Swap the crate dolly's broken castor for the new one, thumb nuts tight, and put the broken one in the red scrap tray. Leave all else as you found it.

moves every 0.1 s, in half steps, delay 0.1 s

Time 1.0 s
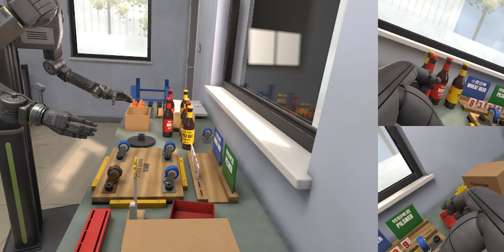C518 R423556434571536561567495426080t513490603i518589604m503590605r489590602l476588586e315517456 L412573583547535419412526461081t513510603i518411604m503411605r489410602l476412586e305535622

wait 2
Li501500500r500509501l500502501
Lm501500500r500536496l502520506
Li502500500m502500500r502554473l505545497
Lr502545457l506552474
Lr502522461l504534460
Ll502512467
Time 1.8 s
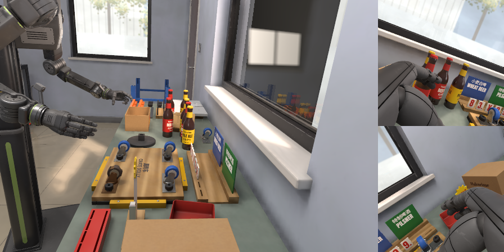C518 R423556434571536561567495426080t513490603i518589604m503590605r489590602l476588586e315517456 L412573583547535419412526461081t513510603i519411604m505411605r491463579l480456584e305535622

Ll500501487
Lr500500498l501500498
Lr500500498l500500498
Ri501500500r500491501l500498501 Ll501500498
Rm501500500r500464495l502480506 Lr500500498
Ri502500500m502500500r502446473l505455497 Ll500499499
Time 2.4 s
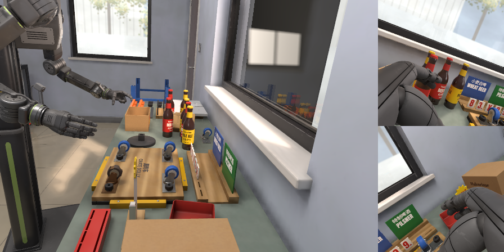C518 R423556434571536561567495426080t513490603i518589604m503590605r489588602l476587586e315517456 L412573583547535419412526461081t513511603i520411604m505411605r491467557l482468551e305535622

Rr502455456l506448474
Rr502478462l504466460 Lr500499499
Rr501496480l502488467
Rl500499487
Rr500501496l500500496
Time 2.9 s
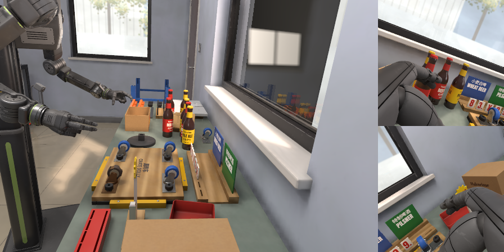C518 R423556434571536561567495426080t513489603i520589604m505590605r491533560l482532555e315517456 L412573583547535419412526461081t513511603i520411604m505411605r492466556l482467550e305535622

Rl500501498 B499498499
Rr500501497l500501498 B495492496
B491483493
B486475489
B482467485
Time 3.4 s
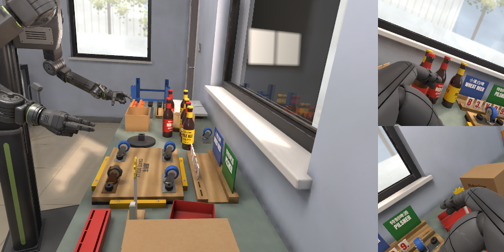C518 R421556431571536560566494425080t513489603i520589604m505590605r492534556l482533550e314517453 L412573579546535418411525461081t513511603i520411604m505411605r492466556l482467550e306535619

B478460482
B474454480
B471450478
B469446476
B468444474
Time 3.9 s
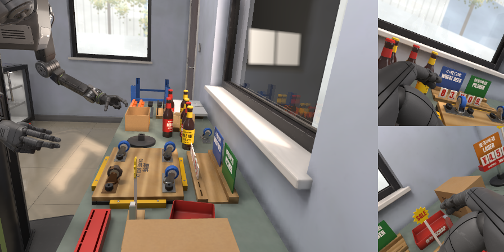C518 R411556397575536555560495420080t513489603i520589604m505590605r492534556l482533550e305517428 L412573547540535415409526468081t513511603i520411604m505411605r492466556l482467550e308535594

B467442473
B466441473
B466441474
B468443475
B470446476
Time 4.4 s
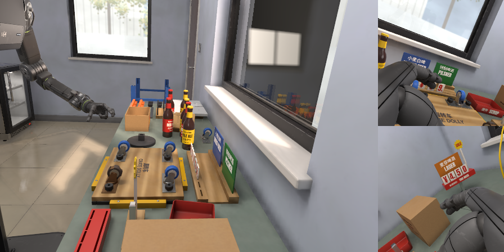C518 R391556353581536547552495415080t513489603i520589604m505590605r492534556l482533550e289517395 L407573501531535412406526477081t513511603i520411604m505411605r492466556l482467550e309535560

R500498504 B472451477
B474456480
B478462483
B483468486
B487476489
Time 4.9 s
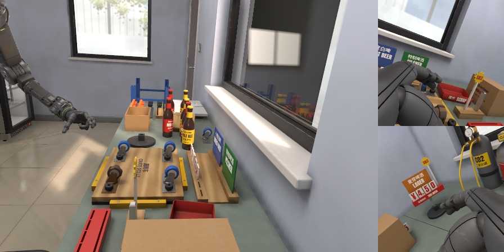C518 R372556318584536541545495411080t513489603i520589604m505590605r492534556l482533550e274517369 L400573465524535410405526485081t513511603i520411604m505411605r492466556l482467550e307535531

B491484493
B496493497
hold
hold
hold
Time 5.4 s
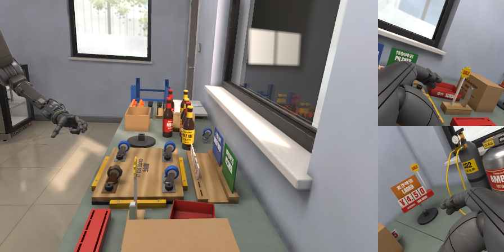C518 R366556309585536539543495410080t513489603i520589604m505590605r492534556l482533550e269517361 L398573455522535409404526487081t513511603i520411604m505411605r492466556l482467550e306535523

hold
hold
hold
hold
hold
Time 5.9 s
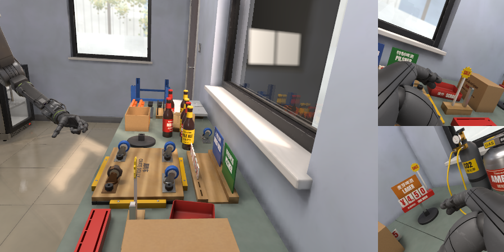C518 R366556309585536538543495410080t513489603i520589604m505590605r492534556l482533550e269517361 L398573455522535409404526487081t513511603i520411604m505411605r492466556l482467550e307535523

R529486542484484501500t500501500i500497501m500499500 L517470519520502495500t500499500i500503501m500501500
R557476582468468500500t500506501i500491501m500493500 L534440532541504489500t500494501i500509501m500507500
R582466615454456501500t500511501i500486501m500488500 L547416545557506486500t500489501i500514501m500512500
R590462628450452499500t500515501i500488500m500488500e510502475 L549408549563506484500t500485501i500512500m500512500
R593460634448450499500t500513500i500491500m500488500e515496455 L552406553563506484500t500487500i500509500m500512500
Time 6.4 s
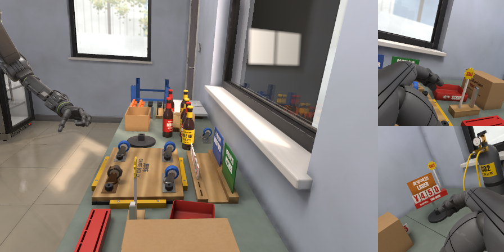C518 R373554319580542544554484418074t513495604i520580606m505583605r492534556l482533550e269517361 L402566459522549416405531494074t513505604i520420606m505417605r492466556l482467550e312529533

R593458634448448499500t500505500i500496500m500495500e523486426 L550406553565506484500t500492501i500502500m500504500
R593458634448448499500t500504500i500497500m500495500 L550406555565506484500t501473496i499514499m500514498r500500498l500500498
R593458632448448499500t500507500m500498500 L548408555567506484500t500498500i500502500m500503500r501500500l500501500
R591458632450450499500t501517499i500494500m500494499r500500498l501500498e626388273 L548410553565506486500t501483497i500509499m500510499r500500499l500500499
R587458635450450499500t500504500i500498500m500497500r500499500l501500500e684368270 L547412551565506486500t499512501i501495500m500496501r500500501l500500501
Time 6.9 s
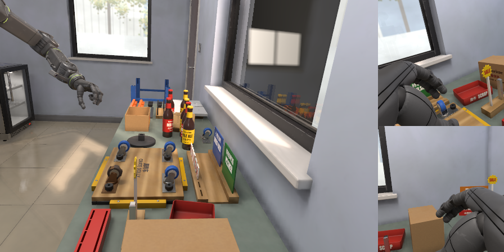C518 R392547346563560550577460451051t513508605i520571605m505572605r492534556l482533550e275513343 L412548470526578444410541514034t513480604i519435605m505433604r492466555l482467549e334502552

R585462639450450501500t500496500i500501500m500499500e736366304 L547412549565506486500
R583468639450450503500r500500501l500500501e772370360 L547414549563506486500
R570474618456458503500i500502500m500502500e749384416 L535434538547506489500t500505500m500498500
R552478589464466502500m500501500e696410463 L518460523
R538480564470474500500 L503480510512502497500
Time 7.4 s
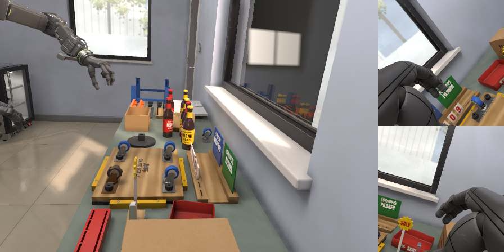C518 R409540373546575546587450495048t513509604i520571605m505570605r492534556l482533550e319488307 L422533481533592480414538535049t512491605i520430605m505429605r492466555l482467550e343482556

R531480550474480500500t500499500
R531482548476480500500
R542480561474476500500 L498498500
R555474583470468500500e564580534
R567468604464462500500e593586550
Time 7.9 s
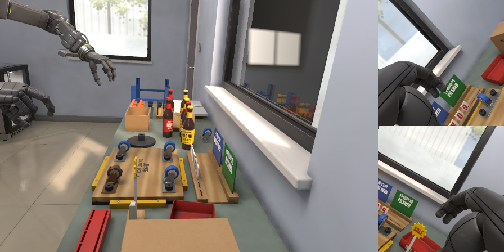C518 R417537384540584538586452517050t513508604i520571605m505570605r492534556l482533550e337487307 L423530482534593485415537537049t512491605i520430605m505429605r492466556l482467550e343480556

R576464623458454501500
R572462626456452501500
R548470593468464500500
R521478553482478499500
hold
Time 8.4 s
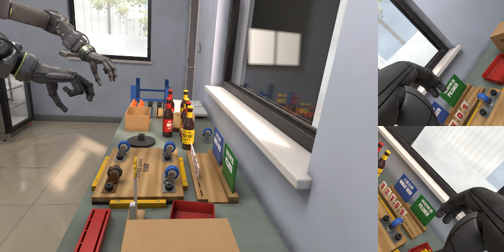C518 R431532405531592524577461551050t513508604i520571605m505571605r492534556l482533550e358500319 L423531482534593485415537537049t512491605i520430605m505429605r492466556l482467550e343480556

R498494504
hold
hold
hold
R500506502e502508502 L498506500e504506500
